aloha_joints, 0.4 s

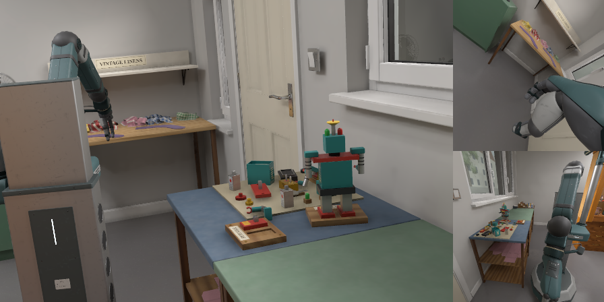R joints 6 28 103 11 -7, 655 -55 148, 0 -7 -100, 100 -2 0, 56, tips 15 11 124, 24 82 125, 6 82 126. Torso joints 561. Base. Camera -1679 -480 557, 97 -4 -22, -6 -99 -8
[0.111, 0.497, 1.801, 0.193, -0.114, 0.58, 0.015, 0.011, 0.124, 0.024, 0.082, 0.125, 0.006, 0.082, 0.126, 0.561, 0.000, 0.000, 0.000]

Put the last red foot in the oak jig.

[0.114, 0.496, 1.803, 0.192, -0.116, 0.58, 0.016, 0.011, 0.124, 0.024, 0.082, 0.125, 0.006, 0.082, 0.126, 0.561, 0.000, 0.000, -0.211]
